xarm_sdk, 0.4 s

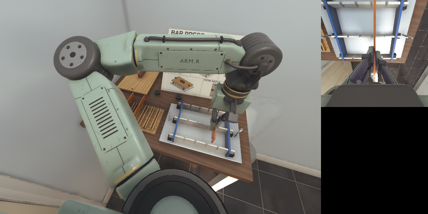R 523 -106 961, 0 1 -100, -5 -100 -1, 3. Base. Head 14 50. Camera 231 18 1343, 63 15 -76, 24 -97 0
arm.set_servo_cartesian([522.7, -105.8, 960.9, -179.5, 0.0, -3.1])
arm.set_gripper_position(23)
base.move(0.0, 0.0, 0.0)
head.move(13.7, 49.6)

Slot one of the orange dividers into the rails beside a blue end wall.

arm.set_servo_cartesian([521.3, -136.2, 932.5, -179.9, -0.2, -3.1])
arm.set_gripper_position(0)
base.move(-0.1, -0.2, 0.0)
